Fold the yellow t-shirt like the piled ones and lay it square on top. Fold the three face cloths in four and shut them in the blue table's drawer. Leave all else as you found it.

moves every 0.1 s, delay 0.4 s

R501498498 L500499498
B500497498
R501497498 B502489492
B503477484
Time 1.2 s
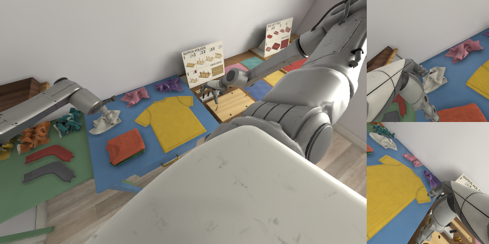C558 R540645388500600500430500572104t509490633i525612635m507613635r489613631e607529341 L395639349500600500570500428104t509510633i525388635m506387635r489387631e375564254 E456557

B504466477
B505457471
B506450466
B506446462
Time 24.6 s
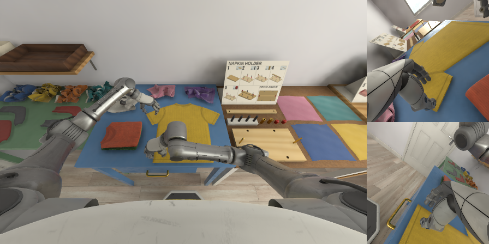C555 R466655307500600500400500501036t515526634i525576635m507578635r489577631e573628292 L446658382500600500400500500048t513481634i525418636m506418635r489418631e392601304 E500554

Rt499500500i500499500m500499500e499501498 Lt500500501
R501500499500500500500t500507499i500496499m500497499 Lt500494499i500504499m500502499
Rt500498501i500502500m500499500 Lt500499500i501500500m501500500
Rm500500501 Lt500499500i500499500m500499500
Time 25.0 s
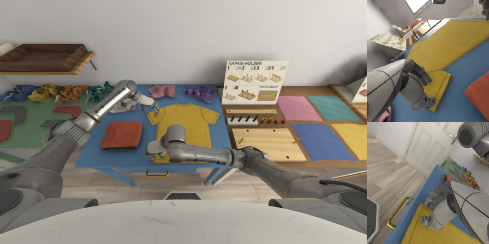C555 R466661307500600500400500499026t515531633i524571635m507575635r489574631e573630290 L446661382500600500400500500038t514478634i525424636m506423635r489423631e393602304 E500554

Lt500501500i500498500m500499500
hold
L502498499t500499500
hold
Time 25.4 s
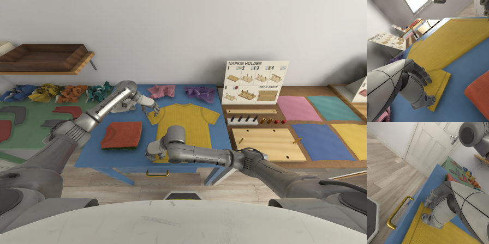C555 R465662307500600500400500499018t516536632i524568634m507572634r489574631e573630289 L446662382500600500400500500032t515474634i525426635m506425635r489424631e393602304 E500554

hold
hold
L501499499
R501500500 L501501499
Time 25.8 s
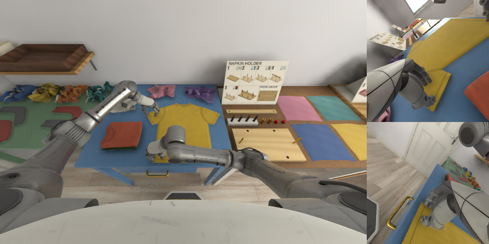C555 R465662307500600500400500499028t515529634i524572635m507573636r489574631e573630289 L447662382500600500400500500035t514475634i525424635m506424635r489424631e393602304 E500554

R501501500 L501502499
R501501499 L501502499
L501502499
R500500499 L501502498
R500500499 L501502498
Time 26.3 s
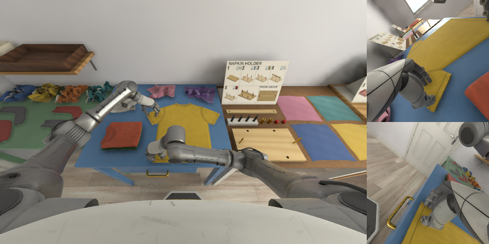C555 R465662307500600500400500499028t515529634i524572635m507573636r489574631e573630289 L447662383500600500400500500034t515474634i525424635m506424635r489424631e393602304 E500554

R501501499 L501502499
L501502499
R501500499 L501502499
hold
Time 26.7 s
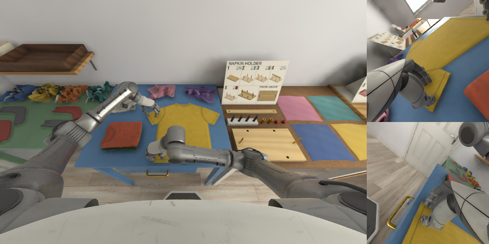C555 R465663307500600500400500499028t515529634i524572635m507573636r489574631e573630289 L447663382500600500400500500034t515474634i525424635m506424635r489424631e394603304 E500554

R500501499 Li500499501m500499501
Lt500496499i500501500m500500501r500503500
R501500500 Lt501492499i500504500m500501500r500505500
Lt501491498i500504499m500502499
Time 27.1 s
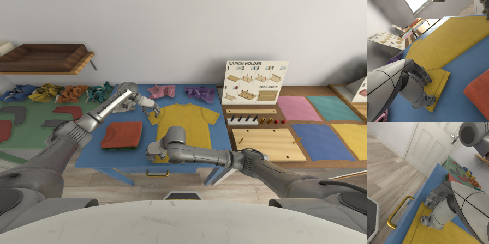C555 R465663307500600500400500499028t515529634i524572635m507573636r489574631e573630289 L447664383500600500400500500034t514474634i525425635m506424635r489424631e394603304 E500554

Lt500495500m500501500r500503500
Lt499500500i500501500m500501500r500502500
hold
Lt499502501r500502500
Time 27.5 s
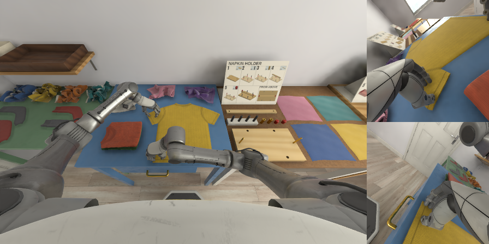C555 R465663307500600500400500499028t515529634i524572635m507573636r489574631e573630289 L447664383500600500400500500028t515470633i525426635m506425635r489427631e394603304 E500554

Lt499503501
hold
R501500499
R500501499
R500502499
R501502499
R501502499
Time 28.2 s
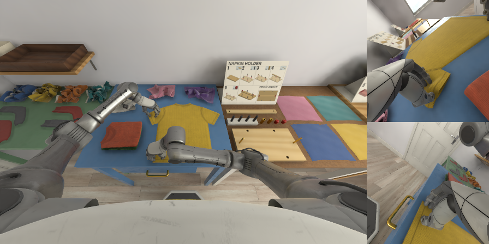C555 R465663307500600500400500499028t515529634i524572635m507573636r489574631e573630289 L447664383500600500400500500025t516468633i525427635m506426635r489431631e394603304 E500554

L500501499
hold
R501502500i501500501 Lt499503500
Rt500500501 Lm500500501
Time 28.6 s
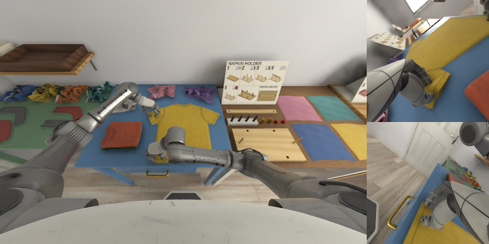C555 R465664307500600500400500499028t515529634i524572635m507573635r489574631e573631289 L447664383500600500400500500026t516468634i525427635m506426635r489431631e394603304 E500554

Ri501501501m499500500
R502502499i500499500r500497500 L500502499
Rt501509498i499494499m500496499r500494500 L501502499t500502500i500499500r500497500
R503502499t502517495i499489497m500494498r500492500 L502501499
R503502500t502523492i499487496m500492498 L503501499t500492498i500504499m500502499r500501500
R503502500t502526490i499486495m500492498r500496500 L503501499t502478494i499511497m500506498
R503501499t501517493 L503501499t504465487i498518494m500509497
R504501499t501519491i498488496m500493498r500498500 L503500499t503468486i498518494m500510497r500502500
